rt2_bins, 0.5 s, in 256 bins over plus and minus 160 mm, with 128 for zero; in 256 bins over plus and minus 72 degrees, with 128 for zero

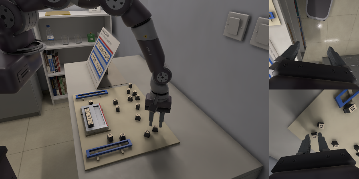R 9 -639 882, 0 1 -100, 25 97 1, 28. L 350 -16 1031, 0 0 -100, 0 100 0, 94. Base. Camera -559 -495 1381, 86 -8 -51, -9 -100 2

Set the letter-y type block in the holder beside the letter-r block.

0 128 128 120 128 128 128 179 128 128 128 128 128 128 0 128 128 128
